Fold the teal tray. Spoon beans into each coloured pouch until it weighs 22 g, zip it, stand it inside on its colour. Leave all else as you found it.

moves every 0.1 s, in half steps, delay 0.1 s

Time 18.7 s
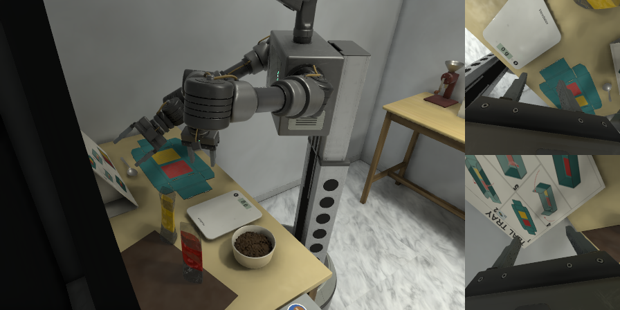C533 R411653483427551454562577485090e467637582 L475659482504599516403500526060e485575414

R500548500e500548500 L500546500e500548500
R501546501e500548500 L501544501e500546500
R501546501e500546500 L501546501e500546500
R500542500e500546500 L500544500e500544500
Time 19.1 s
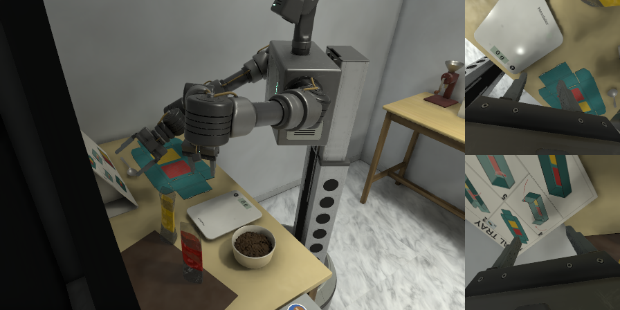C533 R411663483427551454562577485090e467646582 L475669482504599516403500526060e485585414

R500544500e501546499 L500544500e500546500
R500544500e500544500 L500544500e500544500
R500544500e500544500 L500544500e500544500
R500542500e500544500 L500544500e500544500
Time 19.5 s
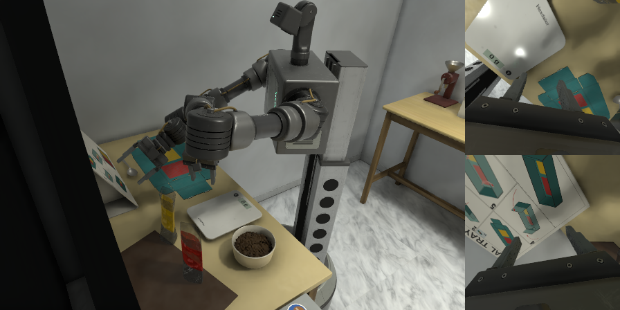C533 R411671483427551454562577485090e467655582 L475678482504599516403500526060e485593414

R500536500e499542499 L500536500e501538499
R501528501e500540497 L501528501e504532499
R501518501e499528499 L501518501
hold
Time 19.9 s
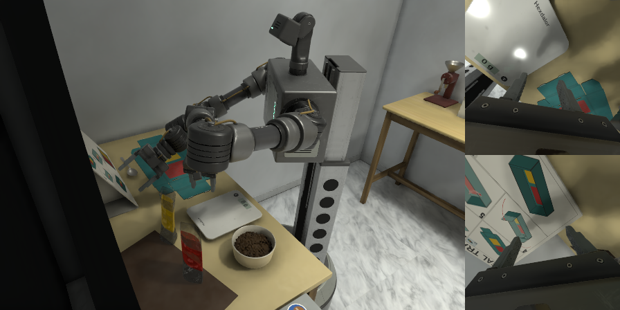C533 R411679483427551454562577486090e467664582 L475685482504599516403500526060e485601414

R500500500
hold
hold
R499502501501496501500 L500500503500502500500
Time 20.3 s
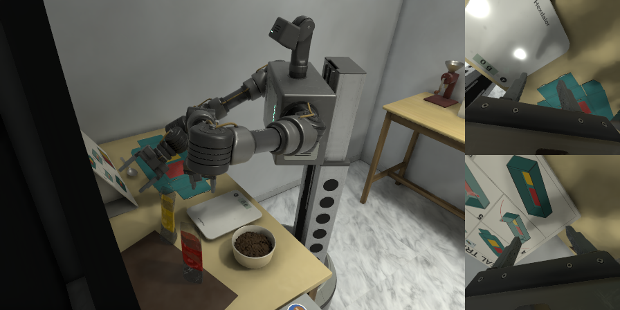C533 R411679483427550454562577485090e467665582 L476686482504599516403500526060e486602414

R494498508515482511500 L500496524499512501500
R488494519530464518500 L498494551496526504500
R484494530540450523500 L496492588495540507500
R487498539544446522500 L495492610494550508500
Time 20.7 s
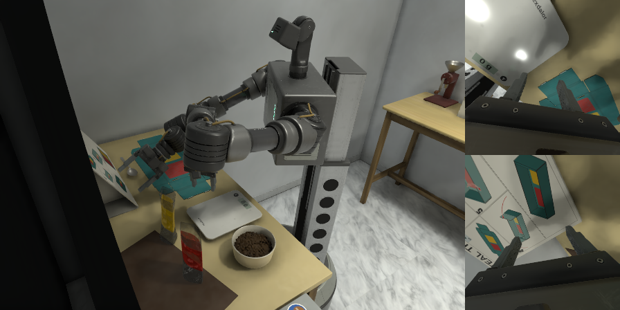C533 R410679484429551451558582500090e465663585 L475686486504599514406499534060e482601419

R495502545547442522500 L497496624494552508500e429476645
R500506551547440519500 L497500627494548505500e440480654
R506512560549442515500 L498506626494542505500
R511516566550442514500 L498512626494538505500
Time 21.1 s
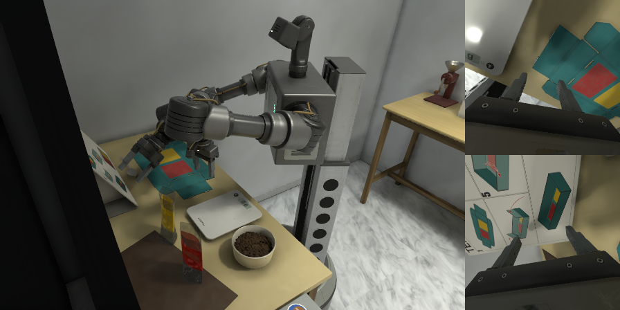C533 R409679493442557442536582545090e460653595 L474685509504600509422497563060e468597446

R516520574552442510500 L498520626496534504500
R522522580551442505500 L498526623496528504500
R528524588552442504500 L500532622497524503500e498520640
R534526594554442503500 L502536615497520503500e506520632
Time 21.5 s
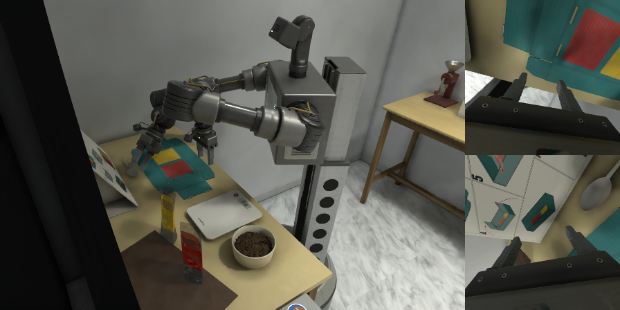C533 R411683507459573445505562579090e456642603 L474688534503600504439499580060e463599475

R539528600555444498500e491420519 L503532595497514503500
R543530601557446494500e491398508 L501528569499508501500
R546528604558448493500e497386500 L498516537499504501500
R549526601557452491500e502398487 L498506513
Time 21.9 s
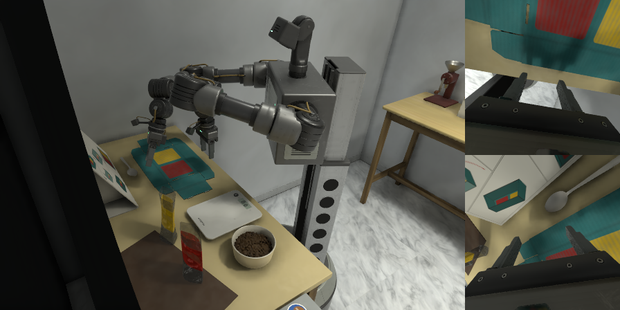C533 R419689526477590463471530591090e454627608 L474695554502600501449500586060e464602497

R543520588549462491500e505418482 L499500499501500501500
R534514567536474492500e505442479
R518510538520486495500e504470483
R508504512509494498500
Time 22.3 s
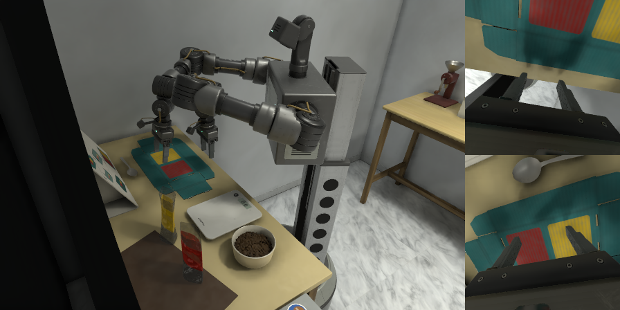C533 R427693544489599490448503585090e455611606 L474695555502600501449500586060e464603499

R501502501
hold
hold
R502522496505500493500e500504473 L501514501
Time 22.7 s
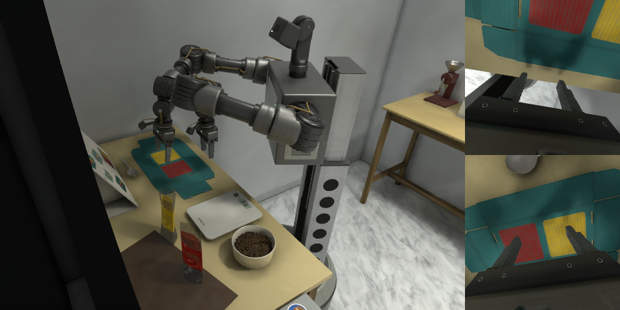C533 R428693546490599493445500584090e455609605 L474695555502600501449500586060e464603499

R503544492509500486500e501508448 L501528501
R502554490512500484500e501518439 L503538500500502500500
R499550493509500486500e501528448 L503536500
R500542497e500526470 L501524501500502500500
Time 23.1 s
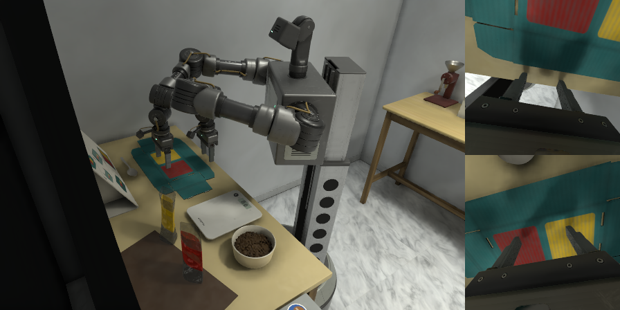C533 R428701544499600499445500584090e455611597 L474701555502600501450500586060e464606500

R500532500e499522490 L503510503
R500528500500500500500
hold
hold
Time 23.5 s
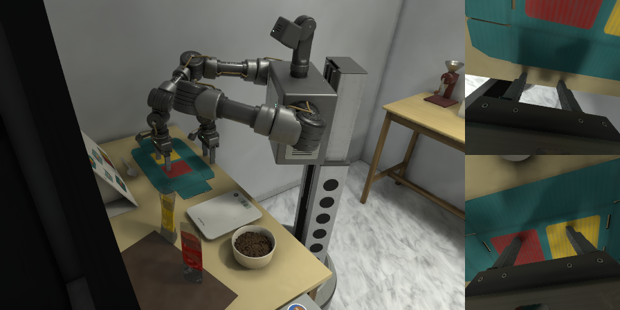C533 R428703544500600500445500584090e455613594 L475703556501600501450500587060e464609501

hold
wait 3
L493502498
L490502498
hold
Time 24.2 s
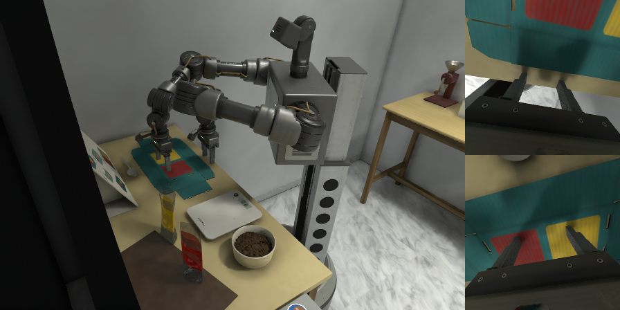C533 R428703544500600500445500584090e455613594 L475703556501600501450500587060e464609501

hold
hold
L492506497
R500526500 L485510495503500500500
L476508489503502500500
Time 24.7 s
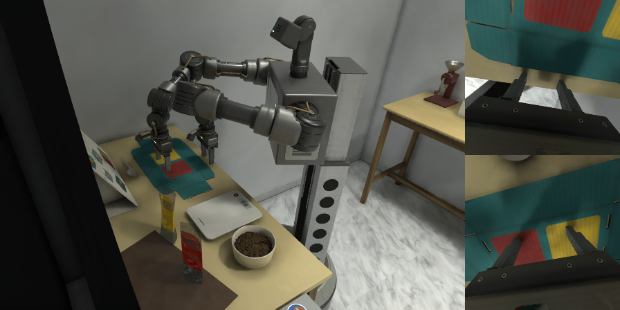C533 R428703544500600500445500584090e455613594 L474703555501600501450500587060e464609500

L475504485500504500500
L481504488500504500500
R501526501 L483502491499502501500
L486502494494502500500
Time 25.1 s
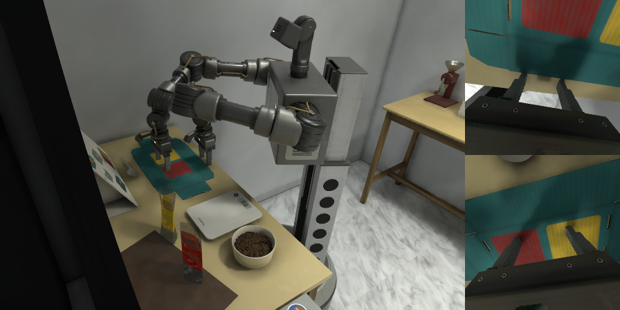C533 R428703544500600500446500584089e455613594 L472704554502600502451499587060e463609498

L486500494489500497500
L487496495487500495500
L485496495489498497500
L485498495490494498500
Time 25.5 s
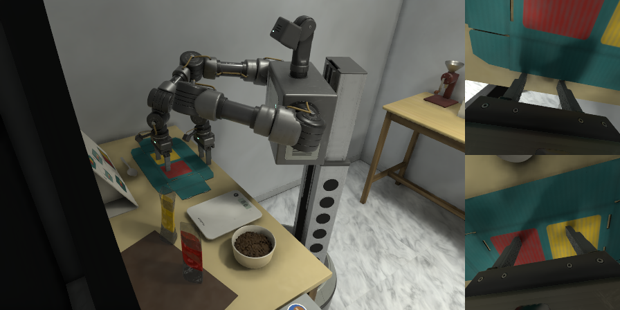C533 R428703544500600500446500584089e455613594 L472703554506600497451506587061e464609500

L485498495493492498500
L485496495496492501500
L485494495
L486488494
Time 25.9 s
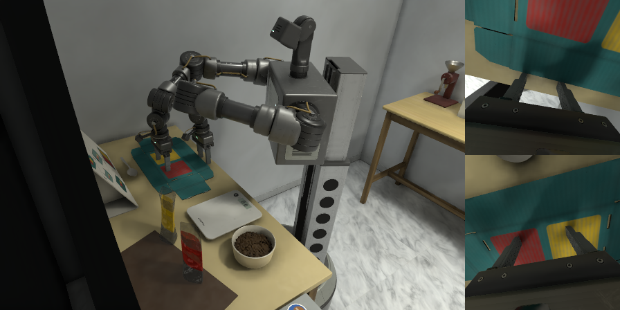C533 R428703544500600500446500584089e455613594 L471703554508599494447510584060e464609502

L486484494500498503500
L483478494503494506500
L479472492505492509500
L472468485509496510500
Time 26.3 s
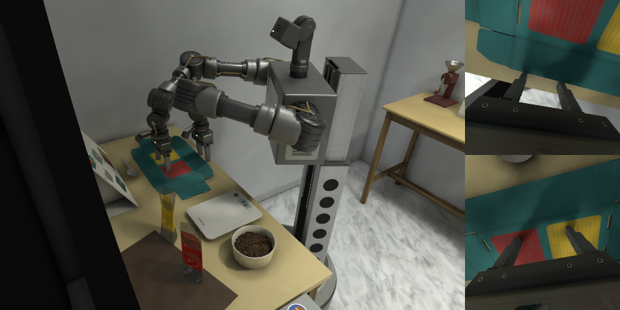C533 R428703544500600500446500584089e455613594 L470699553507600495446508583060e464607501

L463468477512500513500
L454474464513500520500
L446484452511498527500
L440500443508498530500
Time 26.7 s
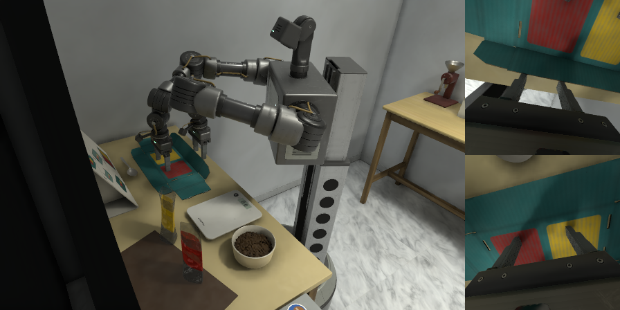C533 R428703544500600500446500584089e455613594 L465693550497600504446495584061e463602492

L445514445506498524500
L455524457503498516500
L463528469
L470532479
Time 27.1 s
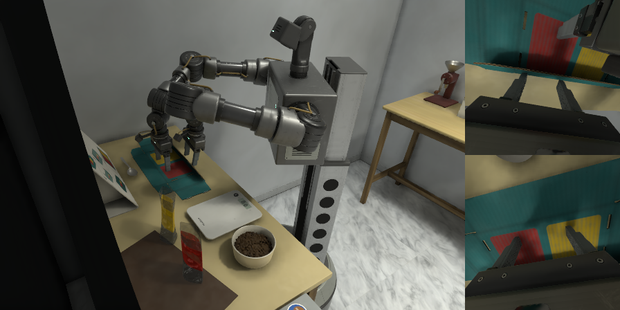C533 R428703544500600500446500584089e455613594 L456695541483598509447483583060e462602481

L475530485500500503500e496516490
L479528486e497512494
L479530486
L479530489
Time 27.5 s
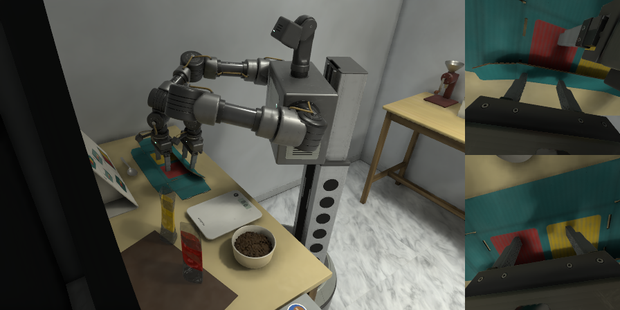C533 R428703544499600499446500584089e455613594 L455697540482598508446483583059e461604479

L481530488
L481532488
L482532489
L482532489
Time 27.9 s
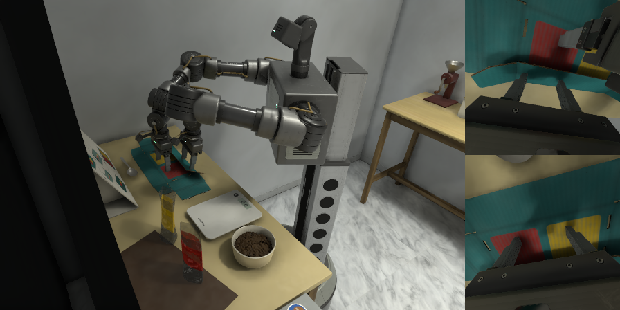C533 R428703544499600499446500584089e455614594 L454698539483598507446484583059e461604479

hold
hold
hold
hold
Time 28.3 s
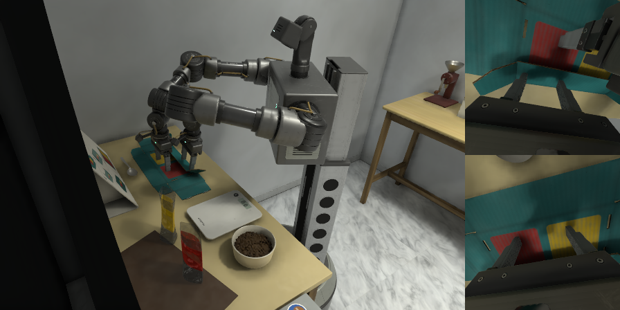C533 R428703544499600499446500584089e455614594 L454698539483598507446484583059e461604479

hold
hold
hold
hold
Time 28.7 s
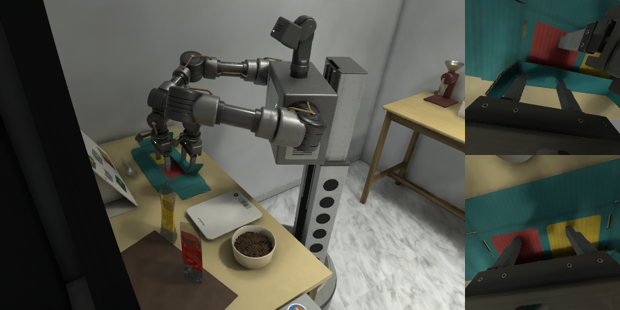C533 R428703544499600500446500584089e455613594 L454699539482598507446484583059e461605479

hold
hold
hold
hold
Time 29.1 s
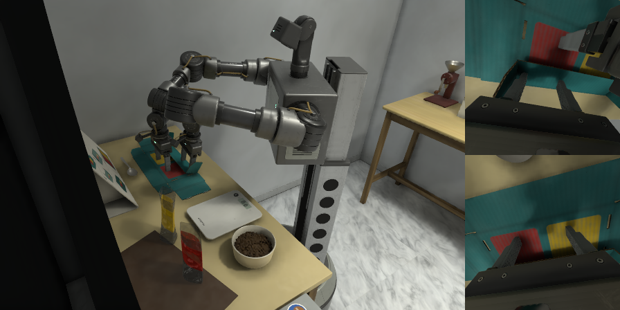C533 R428703544499600500446500584089e455613594 L454699539482598508446484583059e461605479

hold
L494496497
L504472502
L514442506
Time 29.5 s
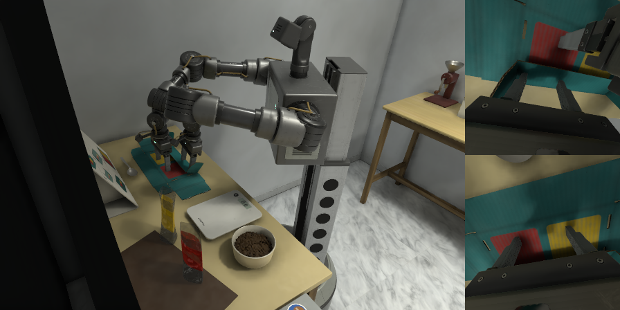C533 R428703544500600500446500584089e455613594 L454698539482598508446484583060e461605479

L525422504500502500500
L536420480496502498500
R503522503 L542434454493502495500
R503508503 L520456436493502493500e517454450
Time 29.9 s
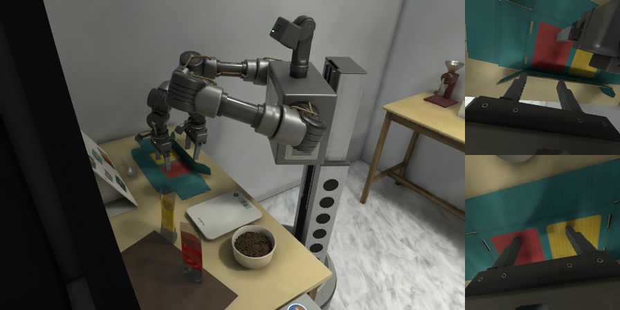C533 R428703544500600500446500584089e455613594 L460683537482598507447485583060e464594478

R505492506e501484504 L487472436493502493500
R515486516498500504500e501466531 L448488437495500494500
R528484528494500511500 L422496441495500494500
R541492536489500515500 L407500442495500494500
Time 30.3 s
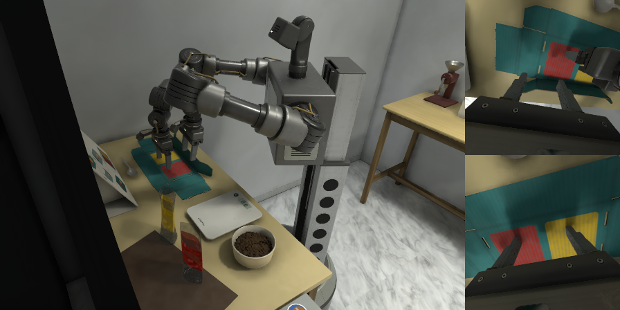C533 R429702546498600500446500584090e455610596 L455678525486599503447490584060e467588467

R542498537488500516500 L403502447494502497500
R542502540486502518500 L404510460494502497500
R542502537489502518500 L405518481494502497500
R545500535491502514500 L409530513494500497500
